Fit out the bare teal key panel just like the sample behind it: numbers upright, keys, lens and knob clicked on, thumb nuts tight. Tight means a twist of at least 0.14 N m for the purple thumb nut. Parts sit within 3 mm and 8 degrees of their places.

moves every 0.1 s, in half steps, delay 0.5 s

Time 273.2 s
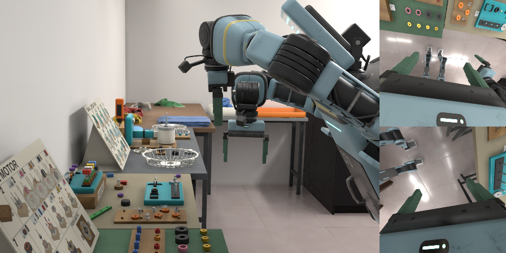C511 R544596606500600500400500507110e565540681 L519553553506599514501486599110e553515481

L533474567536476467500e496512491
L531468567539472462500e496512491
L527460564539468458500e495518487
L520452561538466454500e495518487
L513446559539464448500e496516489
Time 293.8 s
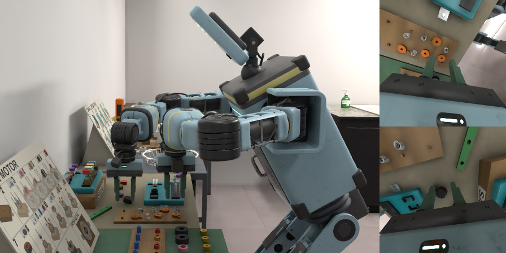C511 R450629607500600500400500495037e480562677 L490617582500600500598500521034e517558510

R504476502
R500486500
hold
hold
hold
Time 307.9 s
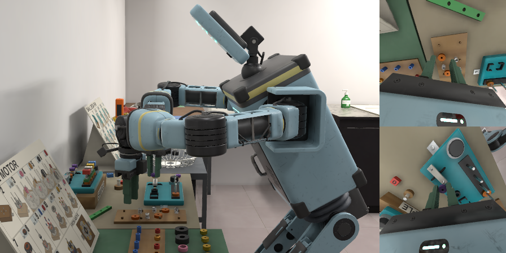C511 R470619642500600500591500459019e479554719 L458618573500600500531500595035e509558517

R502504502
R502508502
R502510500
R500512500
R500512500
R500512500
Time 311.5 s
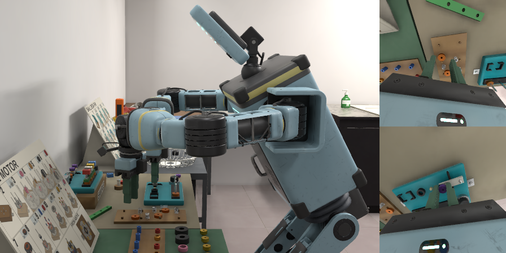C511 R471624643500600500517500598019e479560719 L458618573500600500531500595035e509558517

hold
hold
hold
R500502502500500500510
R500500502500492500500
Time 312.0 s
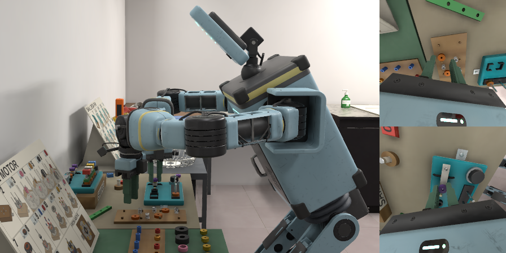C511 R471624643500600500593500538019e479561720 L458618573500600500531500595035e509558517

R500500502500452500500
R502498500500410500500
R502500500500388500500e500494500
R500500500500386500500
R500500500500386500500
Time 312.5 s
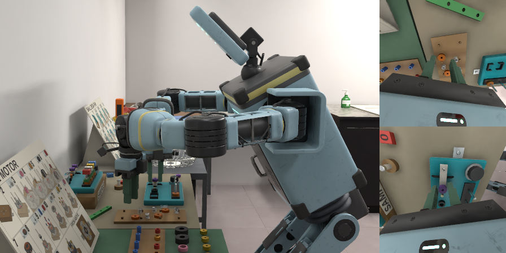C511 R471624643500600500594500534029e479561720 L458618573500600500531500595035e509558517

R500500500502386500500e500494500
R500500500502386500500
R500500500500386500500
R500500500500386500500e500496502
R500498500502386500500
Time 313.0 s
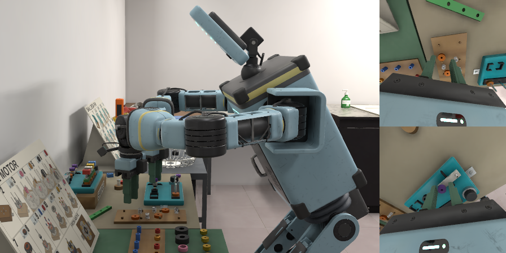C511 R471624643500600500535500594029e479560720 L458618573500600500531500595035e509558517

R500500498502384500500e498488494
R500500500500386500500
R500500500500386500500
R500500500500386500500
R500500500502386500500e500494498
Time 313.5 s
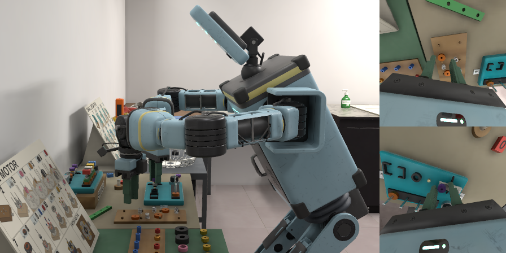C511 R471624643500600500435500576029e479559720 L458618573500600500531500595035e509558517

R500500500502386500500
R500500500500386500500
R500502500500386500500e500496502
R498500500500386500500
R500498500500384500500
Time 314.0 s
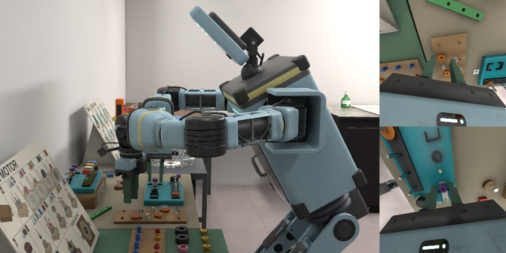C511 R471624643500600500402500480029e479559720 L458618573500600500531500595035e509558517

R500498500500386500500e500494500
R500500500500386502500
R500500500500386502500
R500500500502386500500e500496502
R500500500502388500500
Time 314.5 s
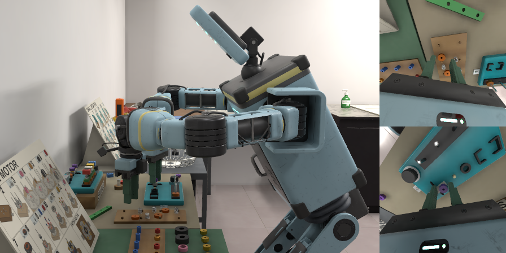C511 R471624643500600500470500404029e479557720 L458618573500600500531500595035e509558517

R500500500500424500500
R500502500500472500485
R500500500500532500500
R500500500500584500500e500498502
R498500500498610500500
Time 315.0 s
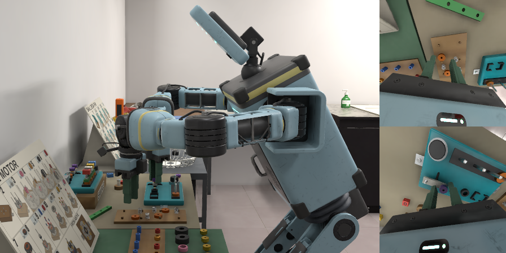C511 R471623643500600500569500428029e479557720 L458617573500600500531500595035e509558517

R498500500500614500500e500500502
R498500502500614500492
R498500502500616500500e500500502
R496500502500616500500
R496500504500616500500
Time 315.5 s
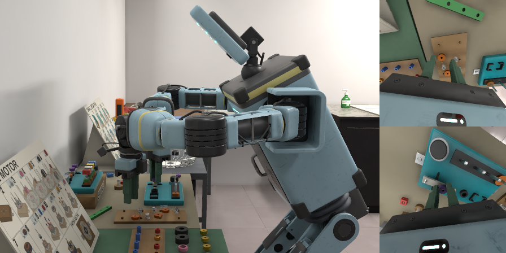C511 R472624643500600500556500417019e479557719 L458618573500600500531500595035e509558517

R496500504500616500500e500500502
R498500506500616500500
R498500506502616502500
R498500506502616500500e500500502
R500500506500614500500
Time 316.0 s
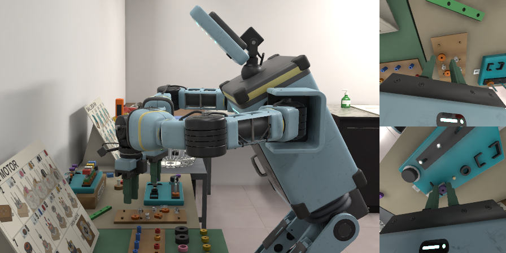C511 R472624643500600500455500410019e478557719 L458618573500600500531500595035e509558517

R500502508500614500500
R500502508502616498500e500502500
R502502508502616498500e500498500
R502502506502616498500e500502500
R502502506500616498500
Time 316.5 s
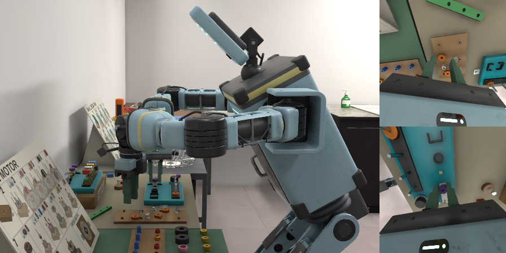C511 R471624642500600499400500496019e478558719 L458618573500600500531500595035e509558517

R504502506500614498500
R504502506500616498500e500500500
R504502504500616498500
R504502504500614498500
R504502504500614498500
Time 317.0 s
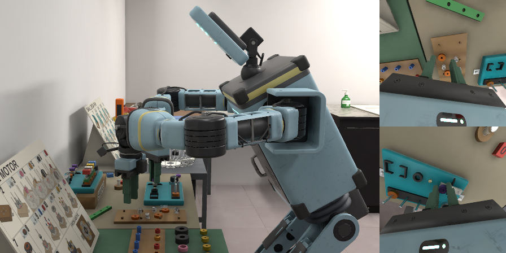C511 R471624643500600500448500585019e478559720 L458618573500600500531500595035e509558517

R504502502500616498500e502508504
R504502502500614500500
R502502502500586500500
R502502502500540500500
hold
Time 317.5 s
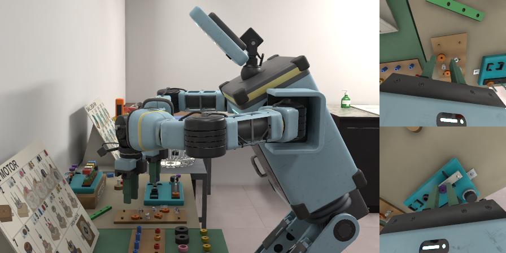C511 R471624643500600500549500587019e479560720 L458618573500600500531500595035e509558517

hold
R502500500500500500510
R502500500500492500509e500494502
R502498500500452500500e500492502
R500498500500410500500
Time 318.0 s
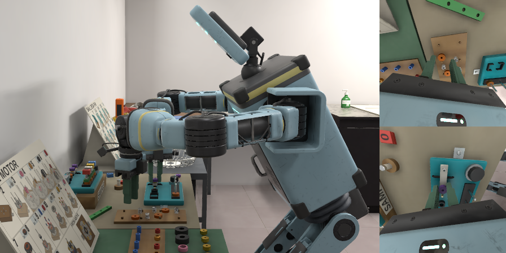C511 R471624643500600500594500534019e479562720 L458618573500600500531500595035e509558517

R498500500500390500500e498490498
R498500500500386500500
R500498500502386500500
R500498500502386500500
R500500500500386500500e500492498
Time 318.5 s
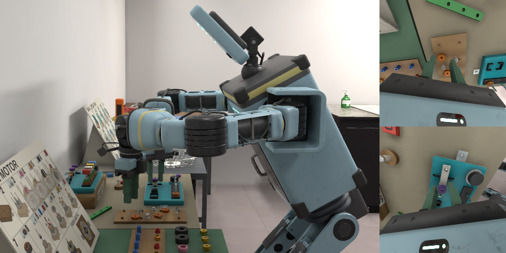C511 R471624643500600500583500555028e479561720 L458618573500600500531500595035e509558517

R500500500500386500500
R500500500502386500500
R502502500502386500500e500496498
R500500500500386500500
R500500500500386500500
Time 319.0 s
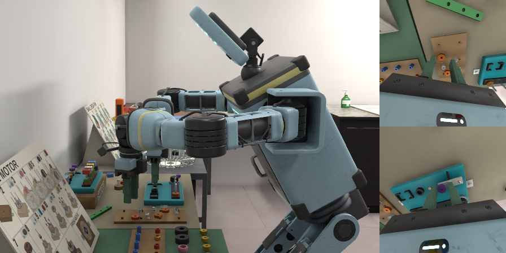C511 R471624643500600500493500600028e479560720 L458617573500600500531500595035e509558517

R500502500502386500500e500494500
R500500500502386500500
R500498500500386500500
R500500500500386500500e500496502
R498500500500386500500
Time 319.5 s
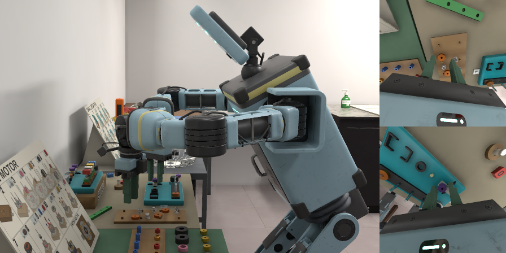C511 R471624643500600500409500542028e479559720 L458618573500600500531500595035e509558517

R500500500502386500500
R500500500502386500500e498496496
R500500500500384500500
R500500500500386500500
R500498500500386500500e500492498
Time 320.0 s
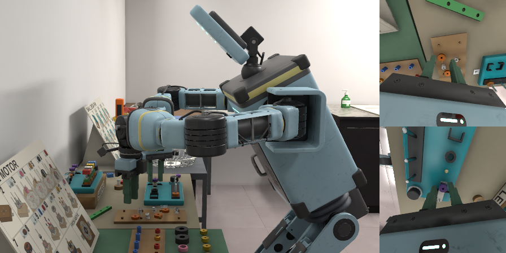C511 R471624643500600500419500441028e479558720 L458618573500600500531500595035e509558517

R500500500500386500500
R500500500500386500500
R500502500500388500500e500498498
R500500500500424500500
R500500500500472500485
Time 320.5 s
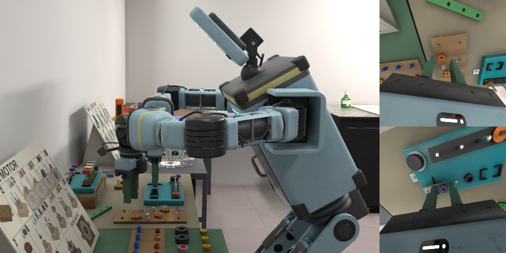C511 R471624643500600500512500401028e478558720 L458617573500600500531500595035e509558517

R500502500500532500500
R500500500500584500500
R498500500500610500500e500500498
R498500502500614500500
R498502502500614502492
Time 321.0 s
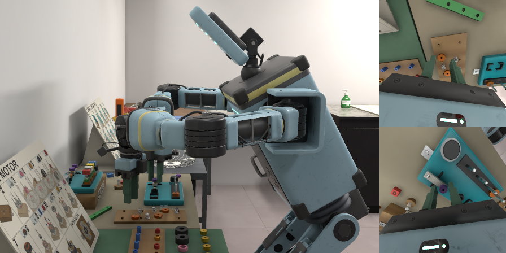C511 R471624643500600500584500445027e478556720 L458618573500600500531500595035e509558517

R498502502500614502500e500500500
R498502502500614500500
R498502504500614500500
R498502504500616500500e500502500
R498502506500616500500
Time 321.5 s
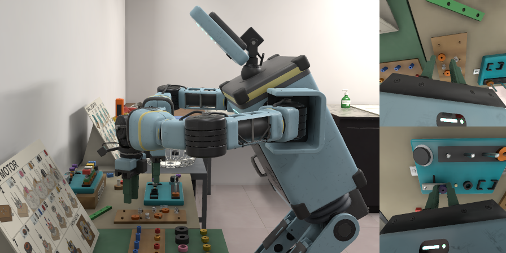C511 R472624643500600500517500401019e478557719 L458618573500600500531500595035e509558517

R498502506500614500500
R498502506500614500500e500502500
R500502506500616500500
R500502508502616500500
R500502508502614498500e500502500
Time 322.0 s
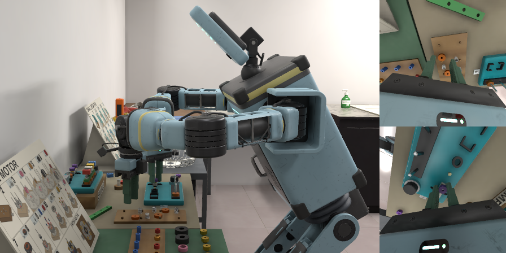C511 R471624642500600500422500437019e478558719 L458618573500600500531500595035e509558517

R502502506500614498500e502500504
R502502506500614500500
R500502504500614500500
R500502502502614500504e498500498 L500502500
R498502504500614498500
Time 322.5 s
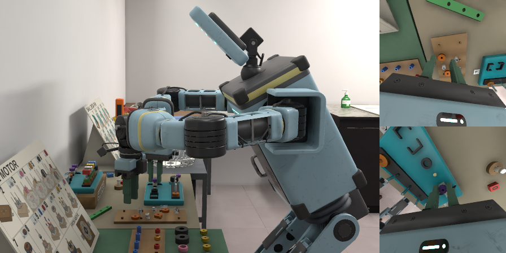C511 R471624642500600499408500538019e478559720 L458618573500600500531500595035e509558517

R498502504500616500500
R498502504500616500500e502504504
R498502504500614500500
R498502504500614500500
R498502504500614500500e500506502
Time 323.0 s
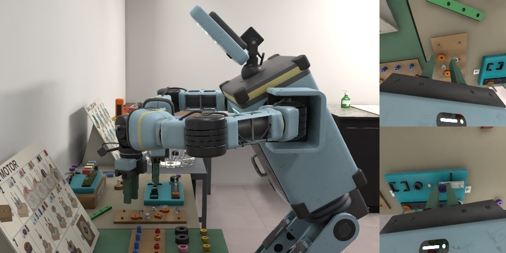C511 R471624643500600500488500599018e479560720 L458618573500600500531500595035e509558517

R500502506500586500500
R500502506500540500500
hold
hold
R500500506502500500510
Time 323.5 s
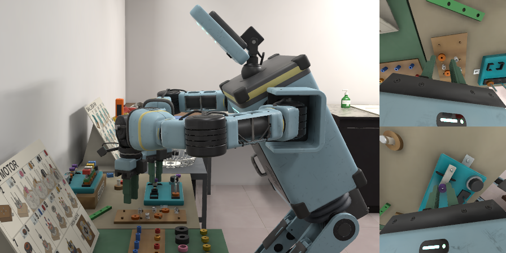C511 R471624642500600500581500559018e479562720 L458618573500600500531500595035e509558517

R500500506502492500500
R500498504502452500500
R500498500502410500500e498490496
R500500498500390500500
R500500498500386500500
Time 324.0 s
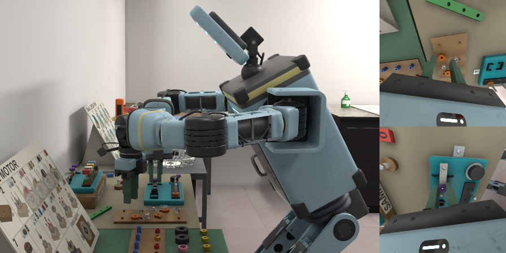C511 R471624642500600499594500534018e479562720 L458618573500600500531500595035e509558517

R500500500500386500500e500492500
R500500500500384500500
R500500500502386500500
R500500500502386500500e500496500
R500500500500386500500
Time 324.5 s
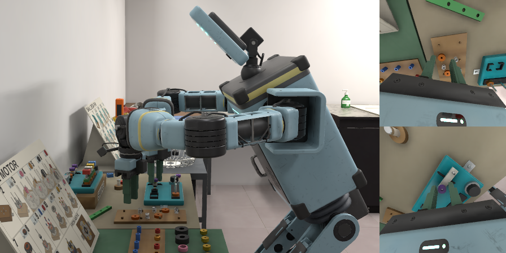C511 R471624643500600500554500584028e479561720 L458618573500600500531500595035e509558517

R500500500500386500500
R500500500502386500500e498490496
R500500500502386500500
R500500500500386500500
R500500500500386500500e500496498
